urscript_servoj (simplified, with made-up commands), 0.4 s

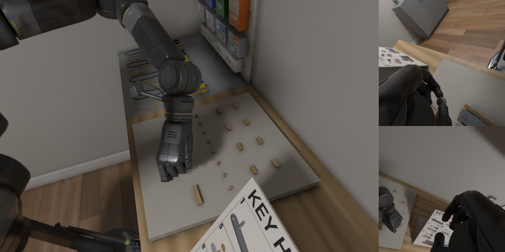R joints 134 7 -67 91 -82 113 -93, 299 46 563, 0 0 -100, 100 0 0, 11, tips 18 29 106, 17 65 108, 6 44 74, -10 40 66, -21 39 60. L joints 88 43 -113 100 121 -45 -67, 385 110 75, 0 1 -100, 25 97 1, 4, tips 18 -33 106, 18 -59 108, 7 -45 63, -10 -42 56, -22 -41 51. Torso joints 377. Base. Camera 472 -204 533, -8 71 -70, 99 -1 -12
right: servoj([2.3420, 0.1243, -1.1733, 1.5960, -1.4253, 1.9793, -1.6161])
right: rq_move(226)
right: set_thumb([0.018, 0.029, 0.106])
right: set_index([0.017, 0.065, 0.108])
right: set_middle([0.006, 0.044, 0.074])
right: set_ring([-0.010, 0.040, 0.066])
right: set_little([-0.021, 0.039, 0.060])
left: servoj([1.5439, 0.7448, -1.9718, 1.7468, 2.1104, -0.7914, -1.1672])
left: rq_move(246)
left: set_thumb([0.018, -0.033, 0.106])
left: set_index([0.018, -0.059, 0.108])
left: set_middle([0.007, -0.045, 0.063])
left: set_ring([-0.010, -0.042, 0.056])
left: set_little([-0.022, -0.041, 0.051])
set_torso([0.377])
set_base([0.000, 0.000, 0.0000])

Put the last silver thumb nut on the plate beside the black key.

right: servoj([2.3435, 0.1255, -1.1726, 1.5906, -1.4258, 1.9810, -1.6221])
right: rq_move(225)
right: set_thumb([0.018, 0.028, 0.106])
right: set_middle([0.006, 0.044, 0.075])
right: set_ring([-0.010, 0.041, 0.066])
right: set_little([-0.020, 0.039, 0.060])
left: servoj([1.7593, 0.8078, -2.2643, 1.9813, 1.6880, -0.3847, -0.3255])
left: rq_move(255)
left: set_thumb([0.018, -0.039, 0.104])
left: set_index([0.019, -0.054, 0.105])
left: set_little([-0.021, -0.041, 0.051])
set_torso([0.375])
